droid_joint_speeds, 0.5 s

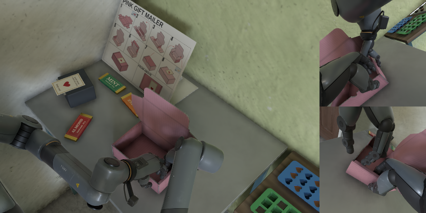R joints 32 31 -29 87 74 -80 -59, 560 -116 28, 0 0 -100, -2 100 0, 4, tips 15 36 123, 24 56 123, 6 58 122, -14 60 120. L joints 35 13 -72 103 -11 -89 81, 477 -109 79, 20 -2 -98, -98 2 -20, 29, tips 17 -24 123, 26 -69 124, 6 -70 125, -15 -70 121. Torso joints 669. Base. Camera 137 -507 1024, 44 49 -75, 74 -68 0

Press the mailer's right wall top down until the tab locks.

[-0.02, 0.01, 0.00, 0.04, -0.01, 0.00, 0.02, 1.00, 0.000, 0.000, 0.000, 0.000, 0.000, 0.000, 0.000, 0.000, 0.000, 0.000, 0.000, 0.000, 0.05, -0.05, 0.13, 0.15, 0.11, -0.23, -0.16, 0.68, 0.000, 0.000, 0.000, 0.000, -0.002, 0.001, 0.000, 0.000, 0.000, 0.000, 0.000, 0.000, 0.001, 0.000, 0.000, 0.000]
